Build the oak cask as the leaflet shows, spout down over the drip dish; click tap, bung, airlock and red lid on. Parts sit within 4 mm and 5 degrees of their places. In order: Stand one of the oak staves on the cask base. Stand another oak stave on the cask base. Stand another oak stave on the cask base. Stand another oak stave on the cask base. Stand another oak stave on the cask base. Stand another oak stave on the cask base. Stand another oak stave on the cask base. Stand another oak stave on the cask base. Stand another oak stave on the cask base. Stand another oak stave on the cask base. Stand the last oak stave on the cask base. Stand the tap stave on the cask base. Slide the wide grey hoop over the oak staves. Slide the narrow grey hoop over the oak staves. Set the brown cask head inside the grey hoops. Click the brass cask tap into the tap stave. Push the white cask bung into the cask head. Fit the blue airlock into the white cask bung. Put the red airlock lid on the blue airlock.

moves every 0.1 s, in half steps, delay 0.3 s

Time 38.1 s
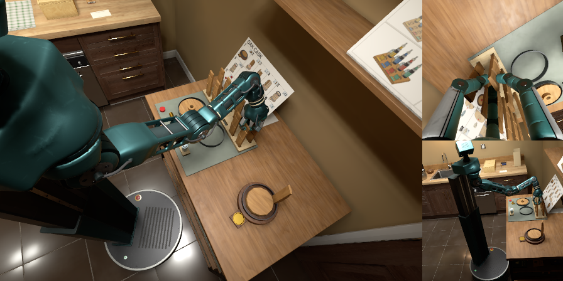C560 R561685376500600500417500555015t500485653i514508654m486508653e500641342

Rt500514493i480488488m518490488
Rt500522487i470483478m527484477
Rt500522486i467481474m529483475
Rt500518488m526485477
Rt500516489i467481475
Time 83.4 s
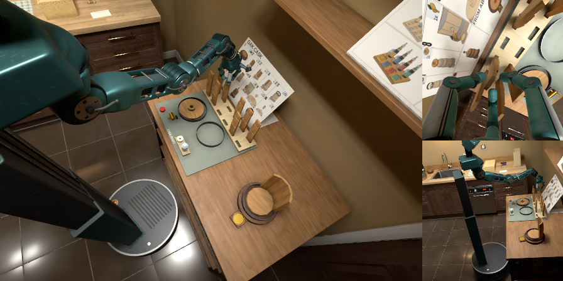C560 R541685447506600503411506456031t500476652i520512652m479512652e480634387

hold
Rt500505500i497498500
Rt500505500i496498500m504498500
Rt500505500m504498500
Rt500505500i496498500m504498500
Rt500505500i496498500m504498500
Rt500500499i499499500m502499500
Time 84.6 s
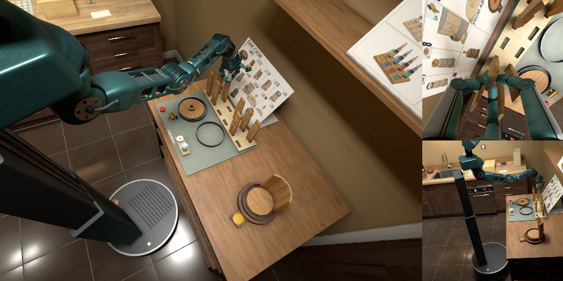C560 R541686447506600503411506456011t500486652i512507651m489506652e480634387

Ri482488486m519488485
Ri482488486m519487485
Ri482487486m519487485
Ri483487486m518486485
R498492498t500529482i483486486m518486485
R494478497i483486486m518485485
R489466493i484486486m517485485
R487462489i484485486m517485485
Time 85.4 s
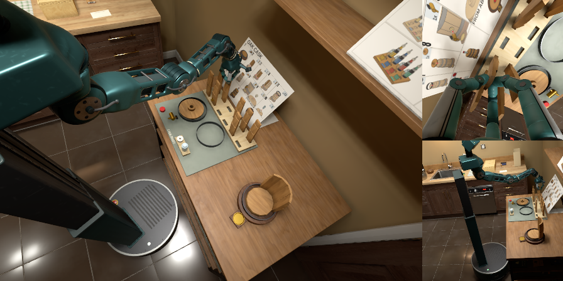C560 R541686447505600503411506456005t500484653i507504649m493504649e480634387

R493458473498506500500i484485486m517484485
R503456449496512504500i485485486m516484485
R507456421490520505500t500529481i485484486m516484484
R503464395485530508500i485484486m516483485
R495476380481538506500i486484487m515483485
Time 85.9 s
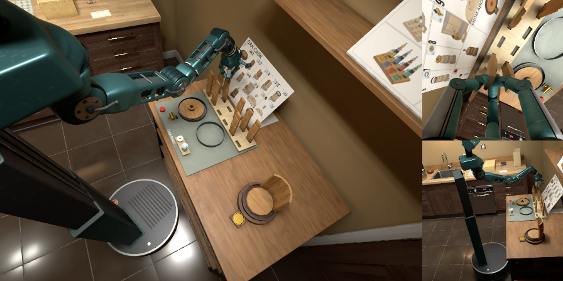C560 R539676443506600502409506458005t500484653i507504649m493504649e480638384

R488484375478544504500i486484487m515483485
R484492373476550505500t500530481i487484487m515483485
R490496372480554502500i487484487m514483486
R506500375484556500500i487484488m514483486
R525504375486558500500i488484488m514483486
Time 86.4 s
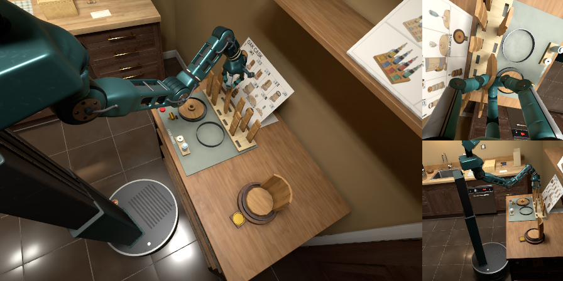C560 R538669414500599488401498487004t500484652i507504649m493504649e481645377

R543506377490558501500i488483488m513483486
R557506381494556501500i488483488m513482486
R566506386496554498500t500530480i489483488m512482486
R566506388498554498500i489483489m512482487
R564506388501554494500i490483489m512482487
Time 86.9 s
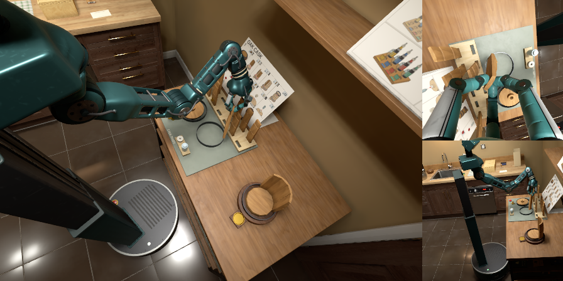C560 R541670385492598480405499533004t500484652i507504649m493504649e485648368

R560506385503556492500i490483489m511482487
R556506383505556487500i490483489m511482487
R554506382506558485500t500531480i491483490m511482488
R548506384506556485500i491483490m510481488
R542506391506554483500i492482490m510481488
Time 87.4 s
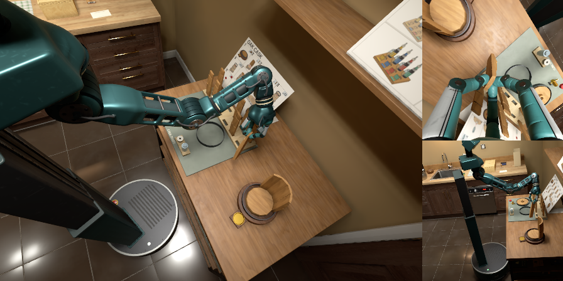C560 R560672352486598488437501578004t500484652i507504649m493504649e501641351

R534506406506546483500i492482490m510481488
R524504429505534487500t500531479i492482490m509481488
R515502454503522492500i493482491m509481489
R509500475501512494500i493482491m509481489
R505500489502506496500i493482491m509481489
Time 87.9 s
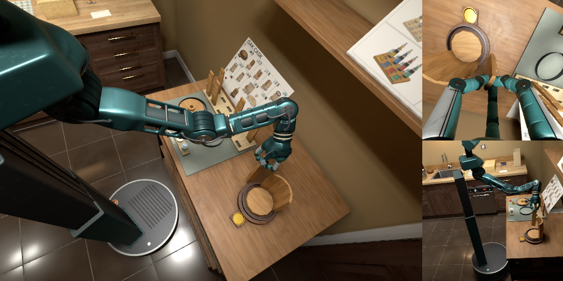C560 R571674325496600499479501598004t500484652i507504649m493504649e507635335

R502500496i493482491m509481489
Ri493482491m509481489
R500500500498500500500i493482491m509481489
Ri493482491m508481489
Ri493482491m508481489
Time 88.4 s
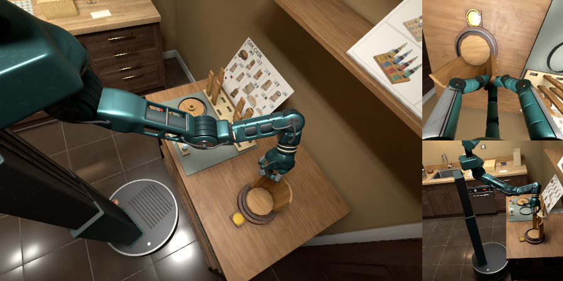C560 R573674320500600501487499599004t500484652i507504649m493504649e508634333

R498498500i493482491m508481489
Rt500532478i493482491m508481489
Ri493482491m508481489
R506500501502500502500i493482491m508481489
R515500506506500501500i493482491m508481489
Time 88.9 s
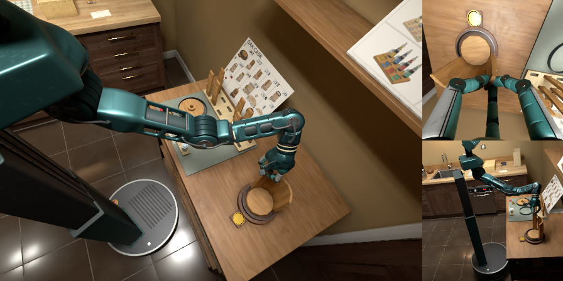C560 R573674320500600500487500599004t500484652i507504649m493504649e508634333

R517502506508500501500i494482491m508481489
R510506503i494482491m508481489
R504510498i494482491m508481489
R501512494i494482492m508481490
R501516494i494482492m508481490
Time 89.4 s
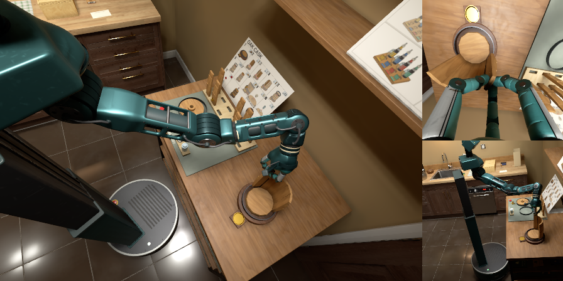C560 R576674321499600504487496599004t500485652i507504649m493504649e509631332

R502518498i494482492m508481490
R502518502i494482492m508481490
R504516504i494482492m508481490
R504512502i494482492m508481490
R502510502i494482492m508481490
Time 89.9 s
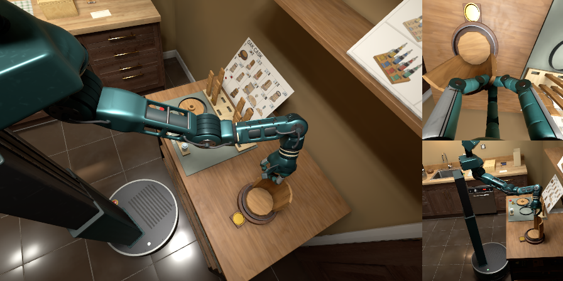C560 R576678320499600504488496599004t500485652i507504649m493504649e510630332

R500506500i494482492m508481490
Ri494482492m508481490
Ri494482492m508481490
Ri494482492m508481490
Ri494482492m508481490
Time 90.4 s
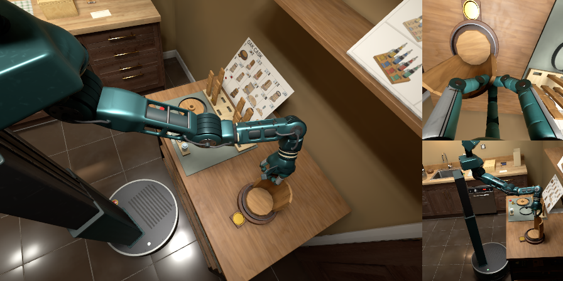C560 R577681320499600504487496599004t500485652i507504649m493504649e510630332

Rt500518490i495494496m506493495
Rt500500501i499500500m501500500
Rt500499500i501500500m499500500
Rt500499500i502501500m498501500
Rt500499499i502501500m498501500
Rt500499499i503502500m497502500
Rt500495499i508505501m491505501
Rt500495499i509505502m490506502
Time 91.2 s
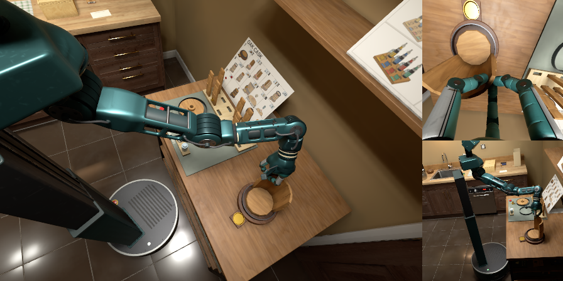C560 R577681320499600504487496599009t500481653i509505649m492505649e510630332

Rt500497500i507504502
Rt500500501i504502502m496502502
Ri502501502
hold
Ri501501501
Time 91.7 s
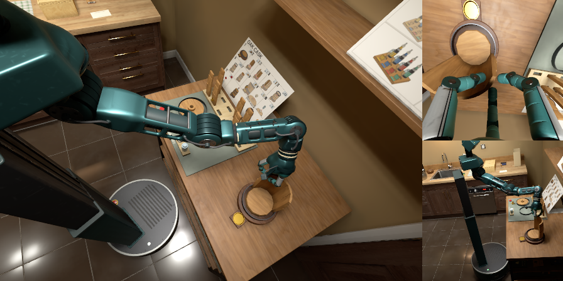C560 R577681320499600504487496599027t500476652i517510651m482511651e510630332

hold
hold
R500482500t500499500i502501500m498501500
R498462504
R494450519500494504500
R488450540501488508500
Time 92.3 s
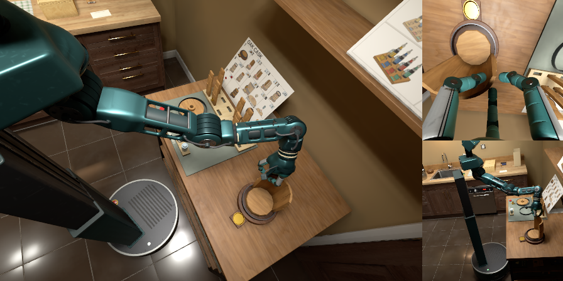C560 R577680320499600504487496599029t500477653i520511653m481511652e510630332

R480460575501476512500
R471474604502466516500
R465486621502458520500
R463494625502456518500
R459500625502456516500
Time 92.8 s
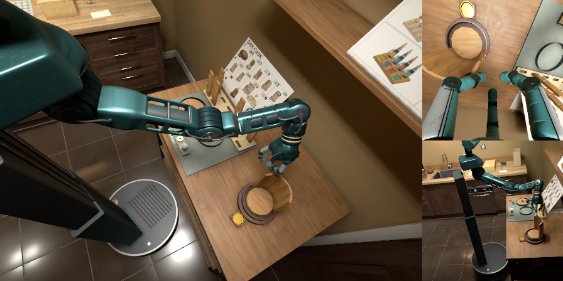C560 R573669334491599504472494596031t500476653i521512653m479512652e510628340

R457502625504454514500
R457502623503452512500
R455504624505452510500
R453506622505452508500
R451504622504452504500
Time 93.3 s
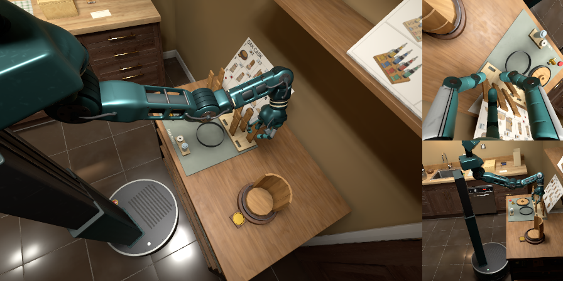C560 R563669363477597499440487579031t500476653i521512653m479512652e507628354

R449502622506450501500
R447502620506450499500
R445504619508450497500
R443502619510450497500
R443502619511450495500
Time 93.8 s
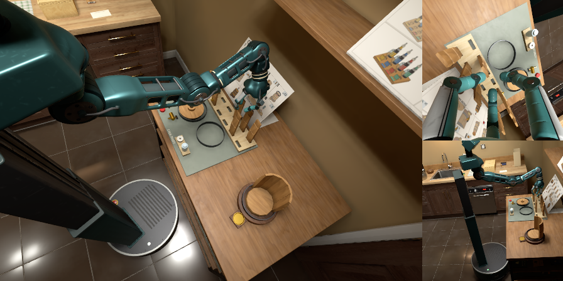C560 R549670398476597490411482541031t500476653i521512653m479512652e495629374

R442502617511450491500
R440504615513450489500
R438506615515450488500
R437512609515450488500
R441518603515454488500
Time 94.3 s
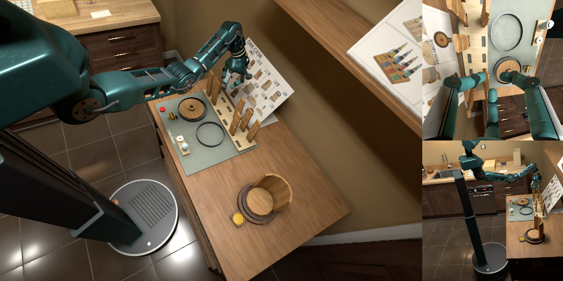C560 R535671426485598489401485500032t500476653i521512653m479512652e485630384

R451528584513464489500
R463538564511472491500
R480542536508484495500
R492538515
R498534504502498500500
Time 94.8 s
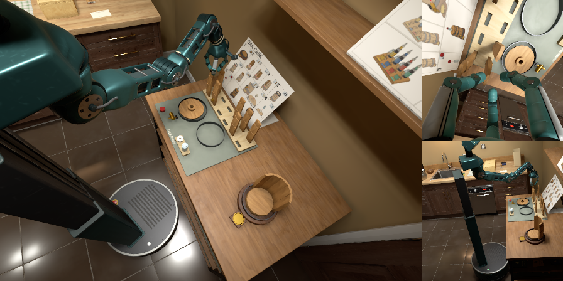C560 R521675452498600497408497460032t500476653i521512653m479512652e473633392

R500530500
R500520500502500500500
R500510498
hold
R502500500
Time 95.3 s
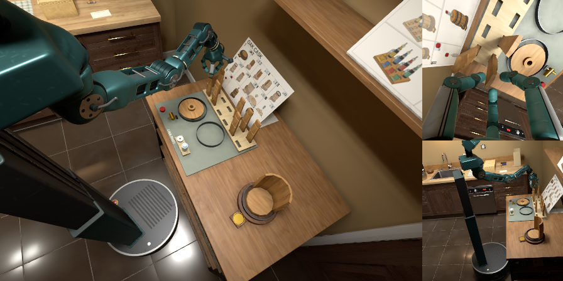C560 R519685456500600500411499455032t500476653i521512653m479512652e470636392

hold
hold
R500500500
hold
hold
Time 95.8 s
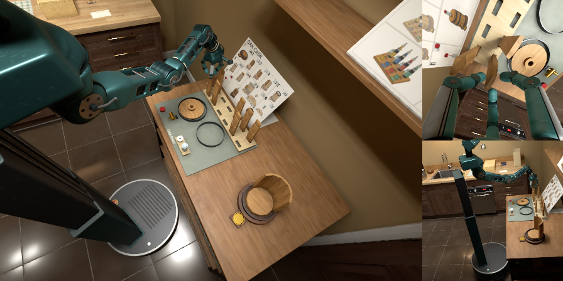C560 R519685456500600500410500456032t500476653i521512653m479512652e470637392

Rt500506500i495497500m504498500
hold
Rt500506500i495497500m504498500
Rt500506500i495497500m504498500
Rt500506500i495497500m504498500
Rt500506499i495497499m504498500
Rt500501499i499499499m504497500
Rt500510495i487493493m512493494
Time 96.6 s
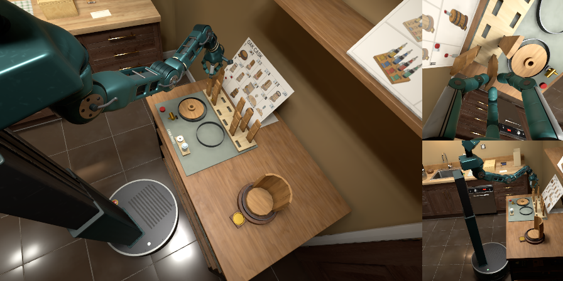C560 R519685456500600500410500456018t500485653i515509653m484509652e470637392

Rt500520488i476486483m523487484
Rt500528482i469482475m529483476
Rt500529482i474484479m524486480
Rt500529482i478486483m519488485
Rt500530482i479486483m519488485
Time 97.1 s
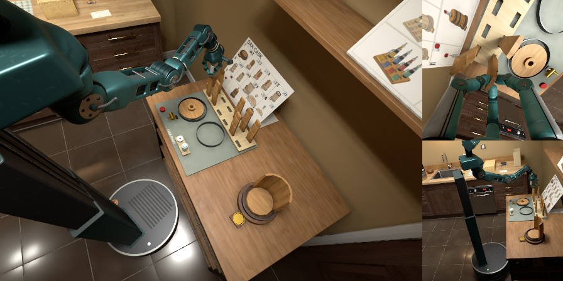C560 R519685456500600500410500456008t500485653i510505651m490506651e470637392

Ri479486483m518488485
Rt500530481i480485483m518487485
R500490500i480485483m518487485
R500476500i480484483m517486485
R498460498i481484483m517486486
R494452497498502500500i481484484m516486486
R484448482494506505500i481483484m516485486
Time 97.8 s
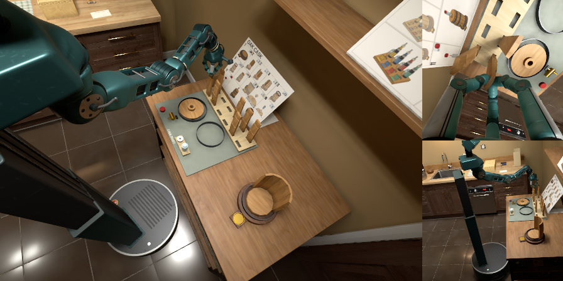C560 R519684456500600500410500456005t500484653i507504650m493504649e470637392

R471442457489514509500i482483484m516485486
R476446426483520512500t500531480i482483483m515485486
R497456398479526510500i482482483m515484486
R525474381479532508500i483482484m515484487
R547488376481534506500i483482484m514484487
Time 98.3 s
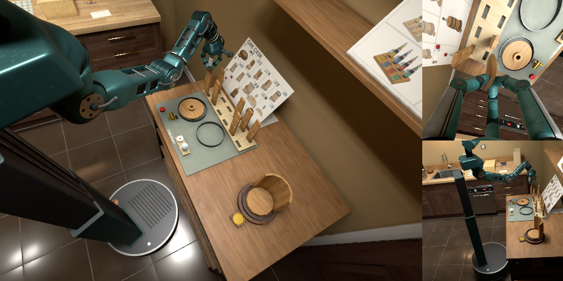C560 R515671450496600496408495462004t500484653i507504650m493504649e470636393

R559500377480532504500i483482484m514484487
R563508380482532502500t500531479i484482484m513484487
R564512382484534498500t500532479i484482484m513484487
R562512383485534496500i485481485m513484488
R561510381487532495500i485481485m512484488
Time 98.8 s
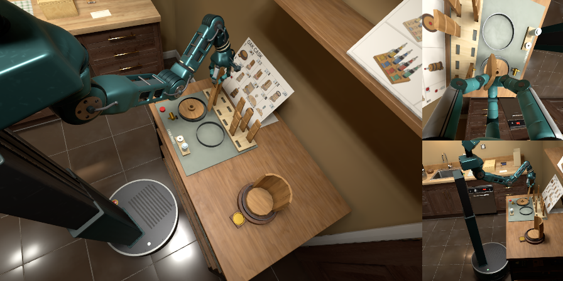C560 R524666419488598482402486490004t500484653i507504650m493504649e476640385

R559510379491534495500i485481485m512484488
R557510379495536494500i486481485m511484488
R557508379499536494500i486481486m511483489
R555506379501538494500t500532478i486481486m510483489
R551506378503538494500i487480486m510483489
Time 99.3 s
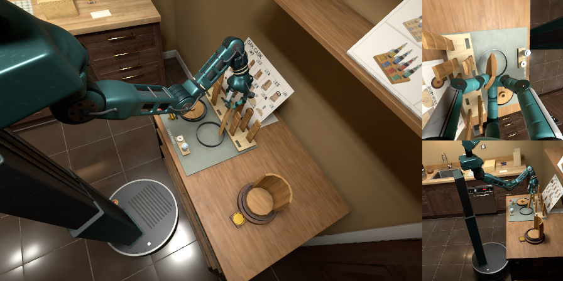C560 R540669389484596477403489522004t500484653i507504650m493504649e486645372

R547506376505538491500i487480486m510483489
R542506373507536489500i487480486m509483490
R538506371507534487500t500533478i488480486m509483490
R534506372508534485500i488480487m508483490
R531506374508532485500i489480487m508483491
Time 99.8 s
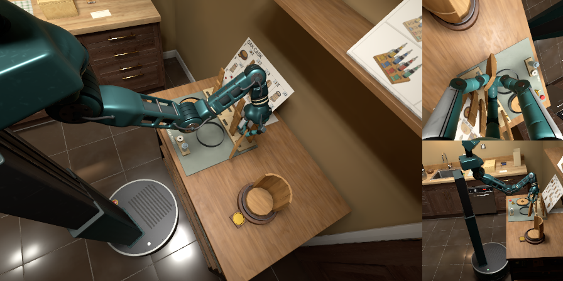C560 R553671357484598487416493553004t500484653i507504650m493504649e494647355

R529506382508530485500i489480487m507483491
R525506399506524485500t500533477i489480487m507482491
R520504423505518487500i489480487m507482491
R513502450503510492500i489480487m507482491
R507500473502506496500i489480487m506482491
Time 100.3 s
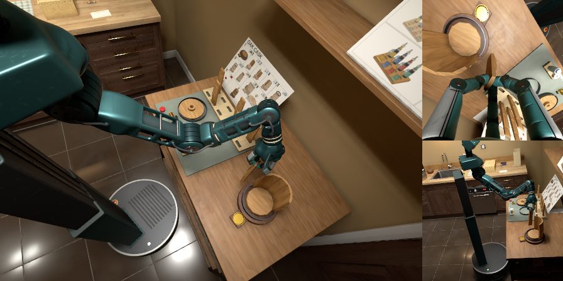C560 R562673325494600498434497575004t500484653i507504650m493504649e498649335

R503500488i489480488m506482491
R502500496i489480488m506482491
Ri489480488m506482491
Ri489480488m506482492
Ri489480488m506482492
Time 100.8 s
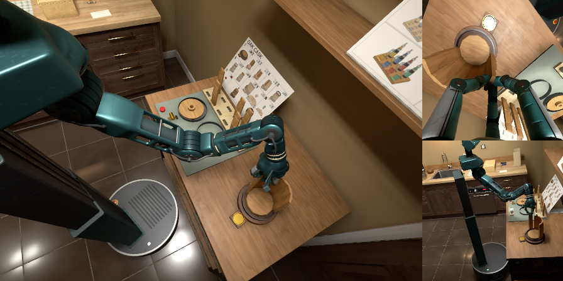C560 R565674315499600501439499580004t500485653i507504650m493504649e498649328

Ri489480488m506482492
Ri489480488m506482492
Ri489480488m506482492
Ri490480488m506482492
R502500504502502500500i490480488m506482492
R509502511504502502500i490480488m506482492
R511504513504502504500i490480488m506482492
R507506507i490480488m506482492
R504510500i490480488m506482492
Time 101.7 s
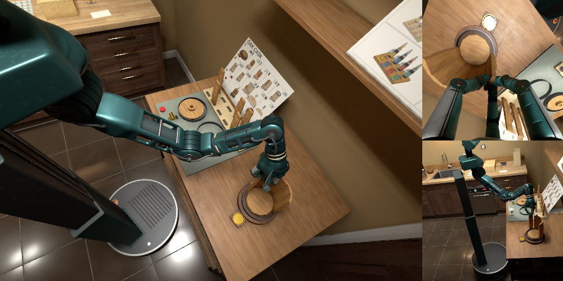C560 R566674316499600502440498580004t500485653i507504650m493504649e499649328

R504516496i490480488m506482492
R503516494i490480488m506482492
R502516498i490480488m506482492
R502516504i490480488m506482492
R503516506i490480488m506482492
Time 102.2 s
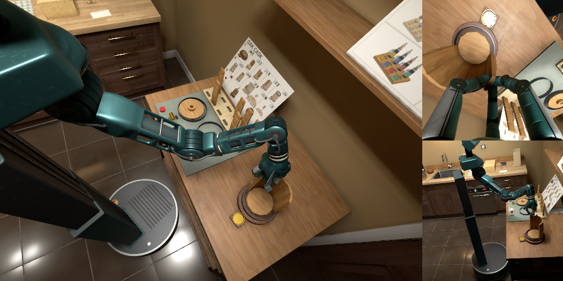C560 R567677316498600503440496580004t500484653i507504650m493504649e499648328

R502514504i490480488m506482492
R500512502i490480488m506482492
Ri490480488m506482492
R500502500i490480488m506482492
Ri490480488m506482492
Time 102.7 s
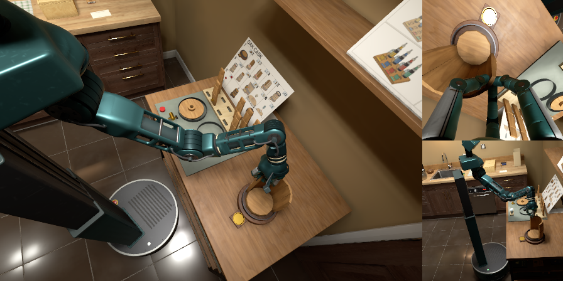C560 R568681317498600503440496580004t500485653i507504650m493504649e498649328

Ri490480488m506482492
Ri490480488m506482492
Rt500518490i493492495m505494496
Rt500500501i499500500m501500500
Rt500499500i501500500m499500500
Rt500499500i501501500m498501500
Rt500499499i502501500m498501500
Rt500499499i503502500m497502500
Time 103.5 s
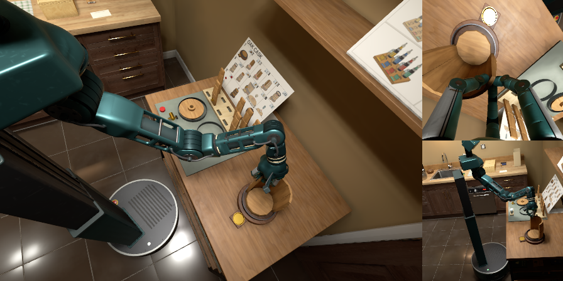C560 R568681317498600503440496580006t500483654i507504650m492504649e498649328

Rt500495499i510506501m491505502
Rt500495499i512507502m491505503
Rt500497500i509505502
hold
Rt500501500i501500501m498501501
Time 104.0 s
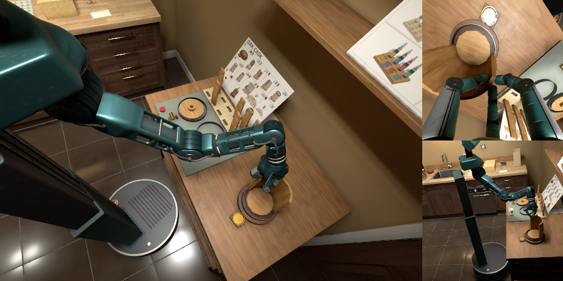C560 R568682317498600503440496580019t500478653i513508650m487508650e498649328

hold
hold
R500482500t500499500i501501500m498501500
R500462502
R498450518498500500500
